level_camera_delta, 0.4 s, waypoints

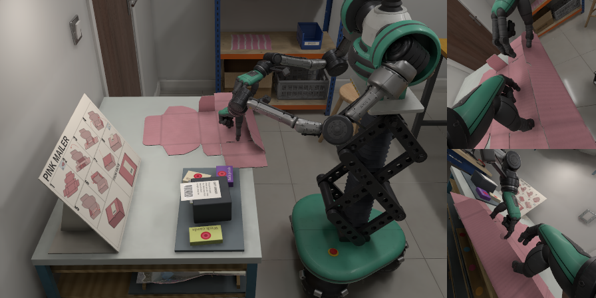R 76 833 1473, -32 90 -30, -67 -44 -60, 45, tips 14 19 124, 24 79 125, 6 79 125, -10 41 66, -21 39 60. L 39 885 1344, -1 100 -1, 31 0 -95, 50, tips 16 -3 124, 12 -92 125, 6 -44 73, -10 -40 65, -21 -39 59. Base. Camera 901, 0 58 81, 100 0 0

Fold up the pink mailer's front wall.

R546494503498499502499t497500500i500500500m500499500r500500500l500500501 L503522497497500497503t500503500i503499501m500500500r500500500l500500500 B500500500
